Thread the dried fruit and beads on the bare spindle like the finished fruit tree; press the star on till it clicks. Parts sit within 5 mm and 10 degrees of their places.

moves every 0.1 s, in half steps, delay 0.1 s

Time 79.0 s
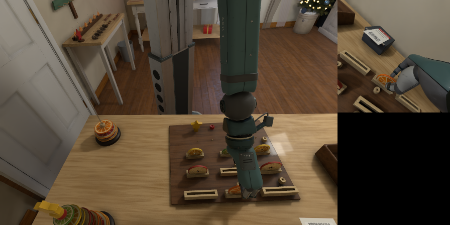C546 R543624297506600500502500400008t515530624i516563625m506544574e531499375

Rt500503500i500496500
R500500500t500503500i500496500
Rt500503500i501496500
Rt500503500i501496500
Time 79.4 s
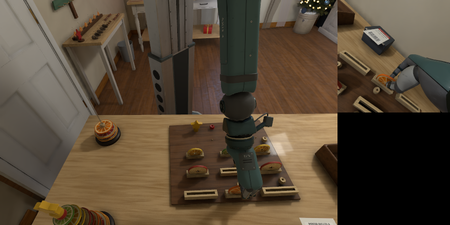C546 R543624297506600500502500400003t516533624i516558625m506544574e531499375

Rt499503500i500495500
Rt500504500i500496500
Ri500495500
Rt500500499i500498500
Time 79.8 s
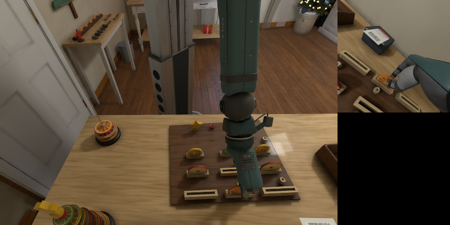C546 R543624297506600500502500400000t515537624i516554626m506544574e531499375

Rt500504499i501495498m500500499
Rt501508497i502491496m500500497
R500496500t501511496i501492496
R500478500t501512496i501494497m500500497
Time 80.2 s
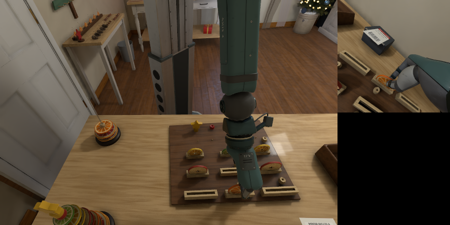C546 R543624297506600500502500400000t515535624i517550625m506544572e531499375

R497458501t501511496i501495497m500500497
R488450508500508496500t501511497i501495497m500500497
R475452515501520489500i501495497m500500497
R452456528498536479500
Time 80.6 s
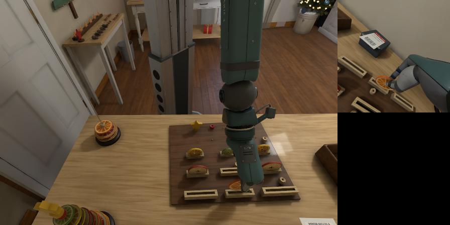C546 R541616298508600499497499400000t515535624i517550625m506544569e530490373

R431458541496550470500m501500497
R418460548496560465500
R414464553495564463500i501495497m500500497
R411468556493566462500
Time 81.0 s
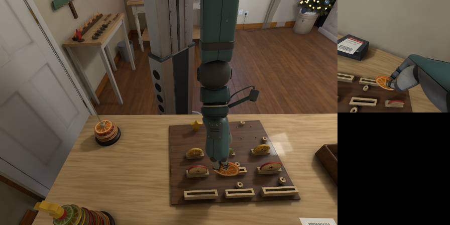C546 R527606307529595489459502409000t515535624i517550625m507544565e523476371

R411472556492566461500
R412476557489566462500i501496498m500501498
R415478556489564462500
R415478556487564461500
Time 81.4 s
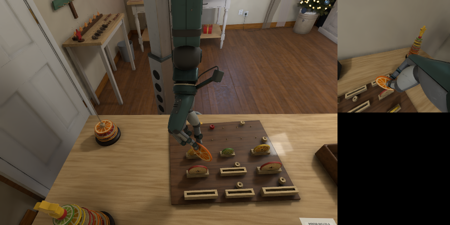C546 R509600318544582464423514438000t515535624i517550625m506544563e510468372

R415478556484564462500
R414480557483564461500
R415480556483564461500
R418482555480562462500
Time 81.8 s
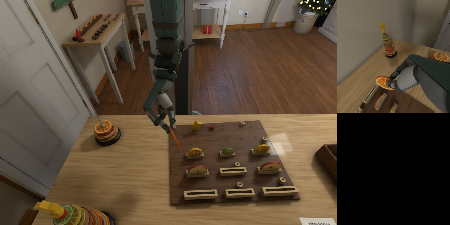C546 R491594329541563434409535477000t515535624i517550625m506545562e498465375

R419482557478562461500
R419484557476562460500
R419484555476562462500t502511496i500496497
R419484555473562463500
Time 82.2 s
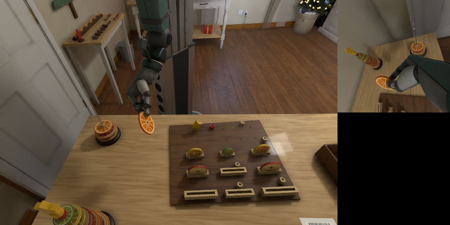C546 R472589340519541411421560510000t515536624i517550625m506545562e486465379

R420484554471562462500t503511497i501494497
R420486554470560464500
R418486553468560465500
R418488553466560464500t502507497i502490496
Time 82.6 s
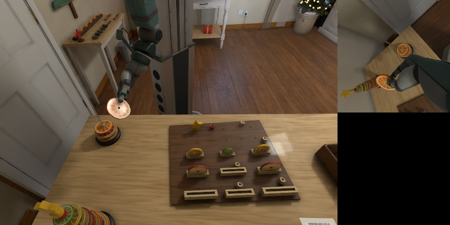C546 R454585351484519403449583525000t516539623i516554626m506545562e476465385

R421492552466558464500
R425496547466554469500
R432502542469548472500
R451510530478534481500
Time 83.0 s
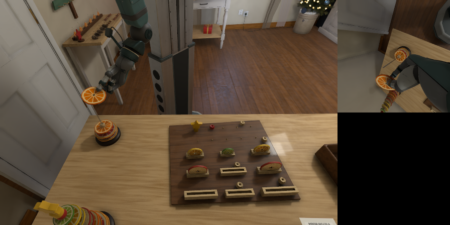C546 R437583362448504415481597516000t516538623i517553625m506545562e467466392

R469516519486522487500
R484512510
R496504505498504499500
hold
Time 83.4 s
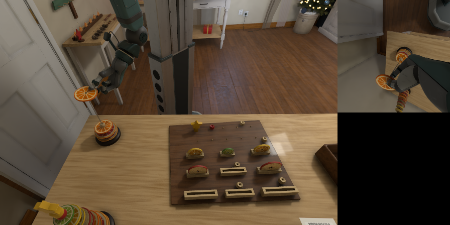C546 R430586365437501423491599509000t516538623i517553625m506545562e463468395

hold
R498506499507500494500
R496512498511500490500
R499514497
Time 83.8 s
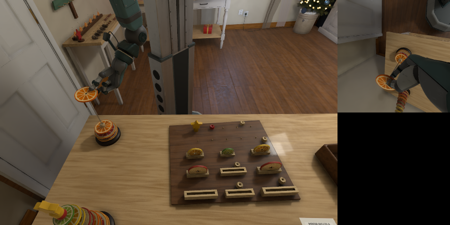C546 R430587365436505423494599512000t516538623i517553625m506545562e463468395

R500518500
R500522500
R500530500
R502550501
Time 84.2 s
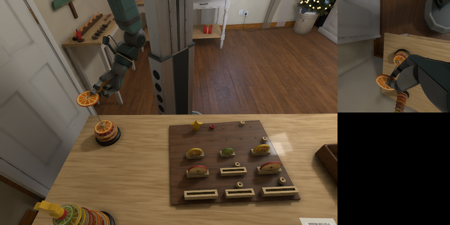C546 R430591365437507423496599513000t516538623i517553625m506545562e463470395

R502568501
R500576500501500498500
R500576500504500495500
R500568500511500490500
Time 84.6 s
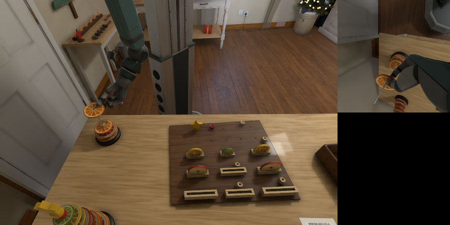C546 R430606365437508423496599514000t516538623i517553625m506545562e464483396

R500560500517500482500
R500548500517500482500
R500536500516500485500t501506499i501493498
R500520500t500502499i500498499
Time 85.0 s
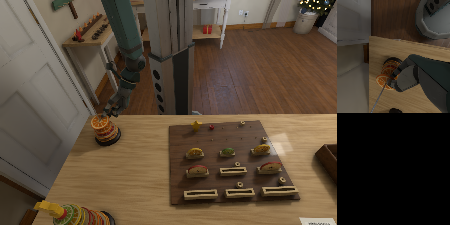C546 R430619365438523425507597524000t516538623i517553625m506545562e465490397

R500506500503500497500t500499500i500501500
Rt500497500i500503500
Rt500497500
hold
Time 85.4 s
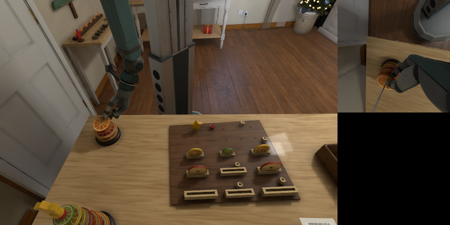C546 R430620365439527425509596527000t516536623i517555625m506545562e465491397

Rt500499500i499504500m500500502
Ri499504500m500499507
Rt500499501i499504500m500499505
Rm500499507
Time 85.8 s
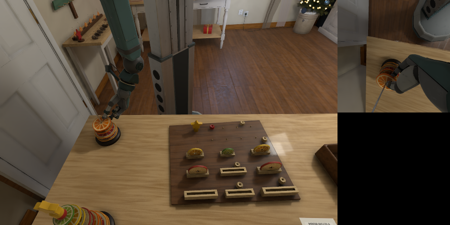C546 R430620365439527425509596527002t515534623i516559625m506544567e465490397

Rm500500505
Rm500500505
hold
R508500510m500500502
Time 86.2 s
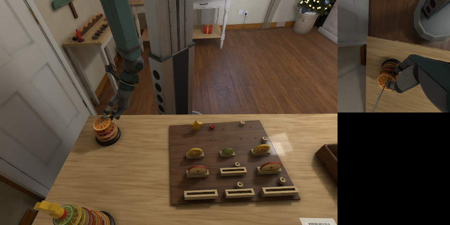C546 R430620365439527425509596527004t515533624i516561625m506543573e465490397

R521500525
R536500536502498501500
R547500541503494503500t500497500i500503500
R566498539507482510500t500491500i499509500
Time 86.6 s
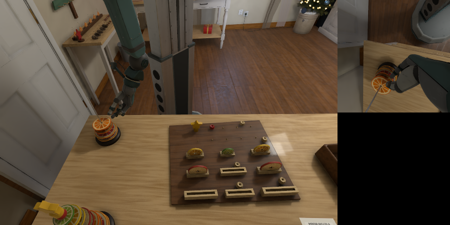C546 R436620371440527425509596528004t515533624i516561625m506543574e464490397

R586498533512466517500
R602496523517450525500
R606496514517442530500
R605496506519438531500
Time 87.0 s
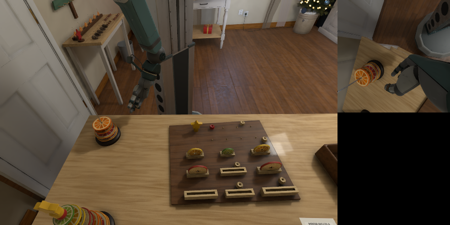C546 R455620377460528413485592537016t515525624i515569625m506543574e468493394

R604498499518436533500
R599498495516436532500
R598498492514436533500
R596498492512436532500
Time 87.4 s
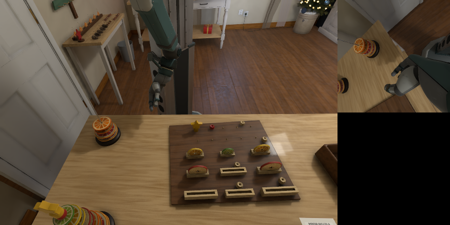C546 R478619377496535407447579532017t515524624i515569625m506543574e478498388

R593498490512436532500
R591498489511436534500
R592498487508436535500
R591500485506436534500
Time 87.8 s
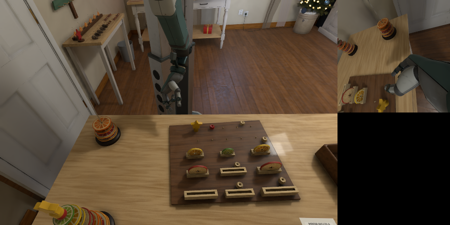C546 R499619376529547416420560505017t515524624i515569625m506543574e492501382

R591500485505436533500
R591500485502436534500
R591500485502436534500
R593502484499434535500
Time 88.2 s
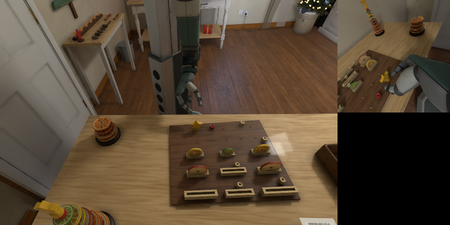C546 R519620373551560438414538466017t515524624i515569625m506543574e509502377

R594504482498434534500
R596506483496436533500
R598510483493436534500
R597518481492438532500
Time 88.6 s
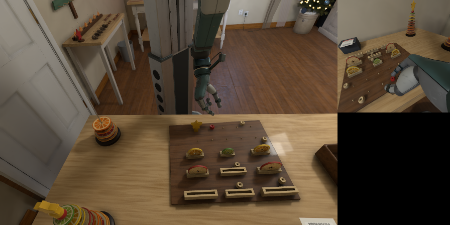C546 R539622371557574464434516427017t515524624i515569625m506543574e527501375

R595526480491444529500
R578530483493458521500
R555532490495474511500
R531522495498488504500
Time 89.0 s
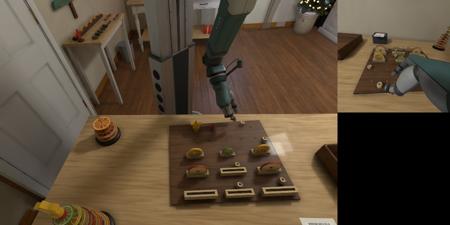C546 R557628367553583480463501407017t515524624i515569625m506543574e544502378

hold
hold
R510516498500498500500
R522530495500494500500
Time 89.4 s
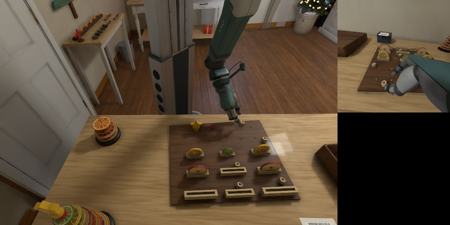C546 R560630367553583481467500406017t515524624i515569625m506543574e547504380

R526534492500494500500
R519530493500496500500t500505500i500495500
R511516496
Rt500505500i500495500
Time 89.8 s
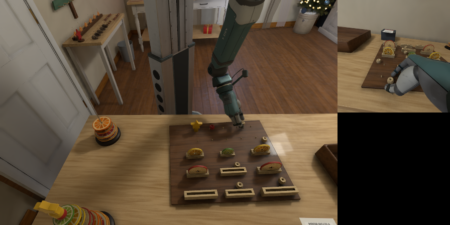C546 R565637366553583484471500404014t515526624i515567625m506543574e549509383

R500500500500500500500t500504500i501494500
Rt500504500
Ri500495500
Rt500501499i500498499
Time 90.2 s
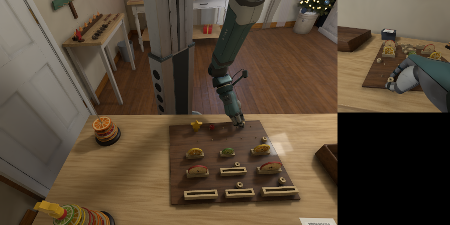C546 R565637366554583484471500404007t516530625i516562626m506543574e549509384

Rt500505498i501494498m500500498
Rt500504499i501496499m500500497
Ri500497499m500500497
R500498500m500500497
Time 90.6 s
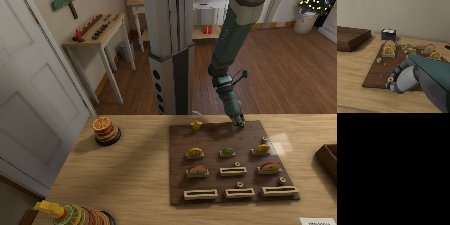C546 R565637366554583484471500404007t516531624i516561625m507544572e549509384

R500488500m500500497
R498478499
R487466500500504500500
R470456499500508500500
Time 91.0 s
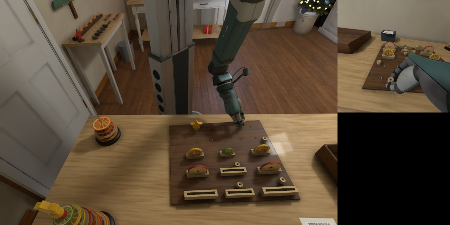C546 R564634366553583483470500405007t516531624i515561625m507544569e549507382

R441448499500516500500
R415442498500526500500
R400444498500530500500
R393448499500532500500
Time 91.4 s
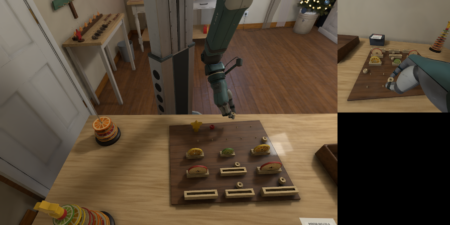C546 R550622365550583476457500410007t516531624i515561625m507544569e541498376

R390450500500534500500t500504499i501496499m500500499
R391452498500536500500t500505499i501495499
R389456497500534500500m500500498
R389456497499534502500
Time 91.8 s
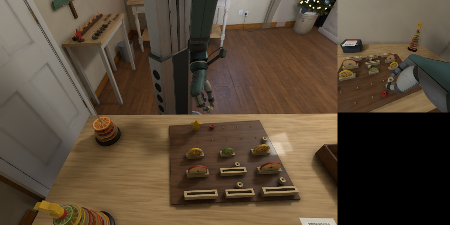C546 R526611364543583464435501424006t515531624i516561625m507544568e521489372

R386456498499534502500
R386458498500534500500
R386460498500534500500
R387460501500532500500
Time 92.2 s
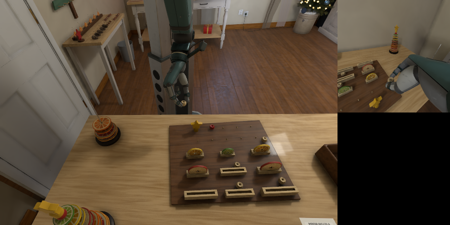C546 R502602363532583454418500443006t515531624i516561625m507544567e499479374

R386460498499530502500
R386462498499528502500
R385462500500526500500i500496499
R384462499502526501500
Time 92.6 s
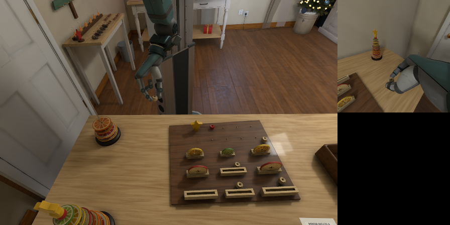C546 R477593362521583448407500462006t515531624i516561625m507544567e481468382

R384464499500524500500
R384466499500522500500t500504499
R384466499500520500500m500500501
R384468499500520500500
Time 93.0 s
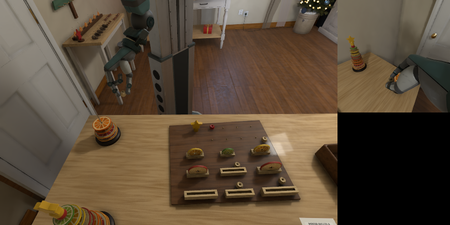C546 R452585361512583445402500479006t515531624i515561626m507544567e469457392

R388476499499518502500
R401484501501514503500
R427496501502510501500
R453508502500506500500
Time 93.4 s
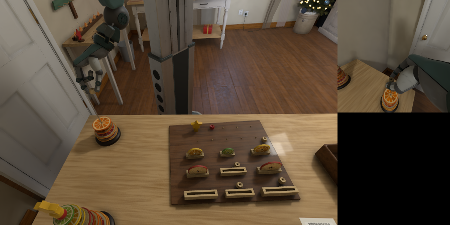C546 R430581360505583444400500491006t515531624i515561626m507544568e462451400

R477510503500504500500
hold
R499500502
hold
hold
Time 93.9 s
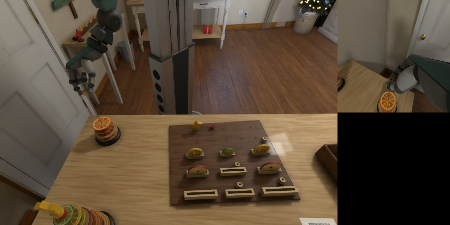C546 R425582361504583444400500493006t515531624i515561626m507544568e460453402

hold
R499508497
R499518497
R499520497
R500520500
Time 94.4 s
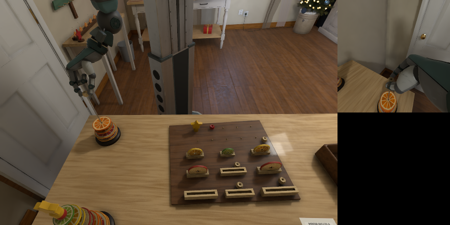C546 R425584360504583444400500493006t515531624i515561626m507544568e460455402

R500530500
R500544500
R500566500
R500584500
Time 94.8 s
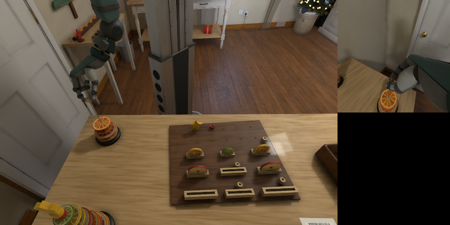C546 R425591360504583444400500493006t515531624i515561626m507544568e459462401

R499592502
R499590502
R499574502
R501554503t500503499i500497499
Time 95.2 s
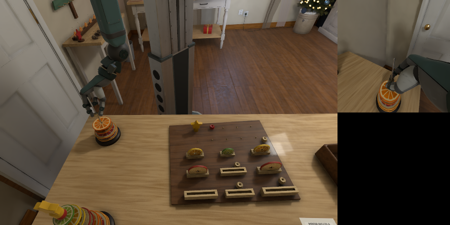C546 R425610360504583444400501493006t515531624i515561626m507544568e459481401

R499530502t500501500i500499500
Rt500499500i500501500
Rt500497500i500503500
R499500502t500495500i500505500
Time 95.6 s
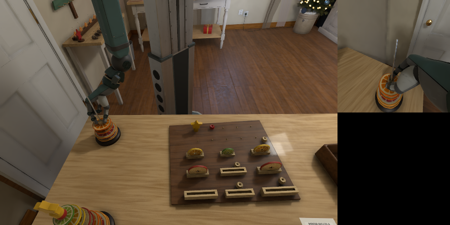C546 R425618360504583444400500493008t515530624i515562626m507544568e460489401

Rt500493500i500508500m500500502
Rt500496500i499506500m500499503
Ri500503500m500499504
hold
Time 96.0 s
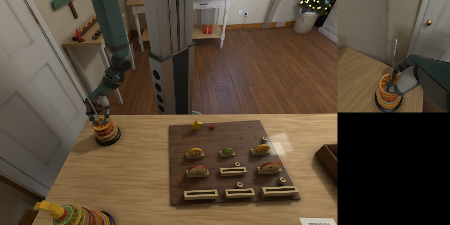C546 R425618360504583444400500493017t515524624i515569626m507543569e460489401

Rm499500502
Rm499500502
Rm500501502
hold
Rm500501501
hold
R501496503
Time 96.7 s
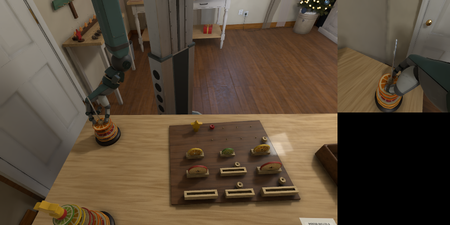C546 R425618360504583444400500493018t515524624i516570626m506544574e460489401

R501482512500502500500
R501468522500504500500
R503458528
R513458530502502501500i499499500
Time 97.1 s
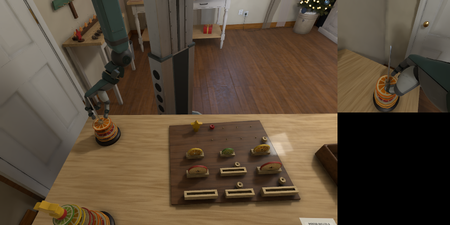C546 R425613364503583444400500495018t515524624i516570626m506544574e458485402

R538462527504496502500t500505499i500495499m500500499
R568468520504490500500t500503500i500497500m500500501
R593476508506482501500t500504499i500496499m500500499
R610484496508474502500t500501500i499500500m500500501
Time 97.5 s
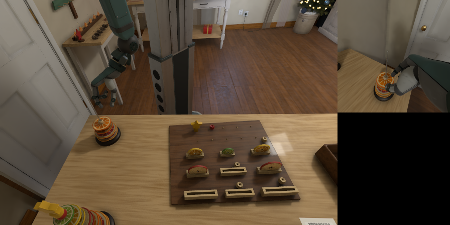C546 R436605369505585447400500490013t515527624i515566625m506543574e458475401

R617492481510468502500t500502499i500496499m500500499
R617496470510466502500t500498500i500501500m500500501
R616500463508464502500t500502500i500497500m500500499
R615502456507462503500t500503500i500497500m500500497
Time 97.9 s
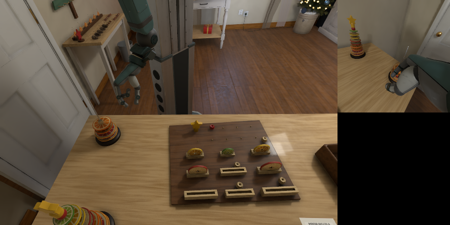C546 R460604366515588456406499467011t515528623i515565625m506543574e468472391

R615504452507460503500
R615504447506458505500t500498501i500503500m500500502
R614504444506458505500m500500502
R613504442506460505500m500500502
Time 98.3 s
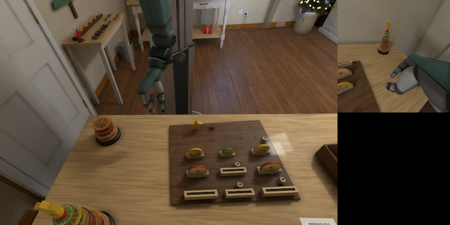C546 R485604356523591467420498440009t515529624i515564625m506543573e484472380

R611504441506460505500m500500501
R610506438506460505500
R610506438504462506500
R610506438504462506500
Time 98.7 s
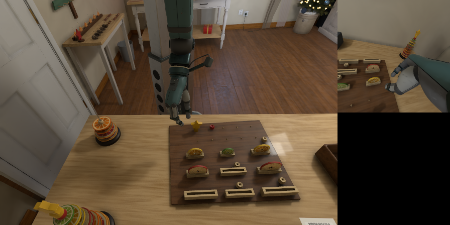C546 R508606344527594479441499419012t515527625i515566625m506543574e504470373

R609508440504464506500
R609508440504466506500
R610510443504466506500
R610510443502468505500
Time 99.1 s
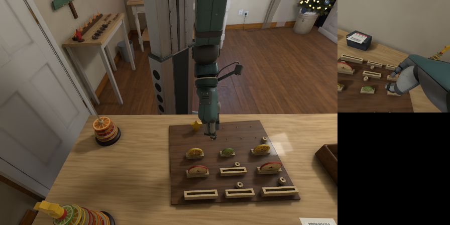C546 R531608331527596489465499406012t515527625i515566625m506543574e522471371

R611514445502470505500
R609518449501470507500
R606522452501472507500
R598528459502476505500
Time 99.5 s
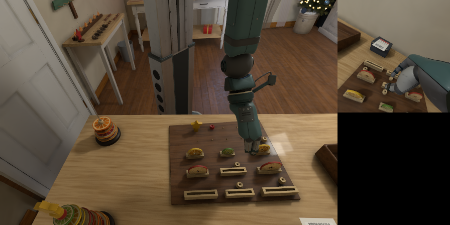C546 R555612320523597497488499401012t515527625i515566625m506543574e537475372

R574532473500482504500
R546530486499488502500
R520518494
R507506499
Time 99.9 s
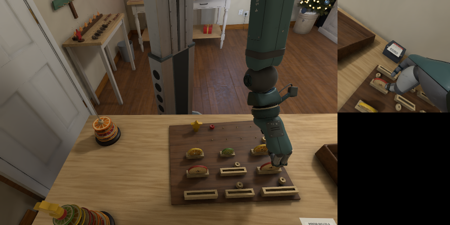C546 R568618315520598500500500400012t515527625i515566625m506543574e545484374

R502500501500500500500
R500500500
hold
hold
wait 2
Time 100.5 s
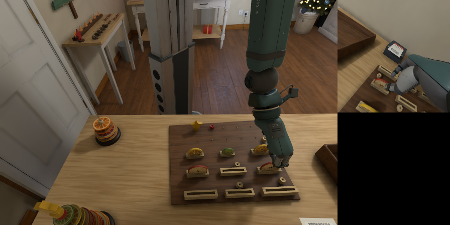C546 R569618314520598500500500400012t515527625i515566625m506543574e546486375

R498500499
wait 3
R500498500
R497498501499498502500
hold
hold
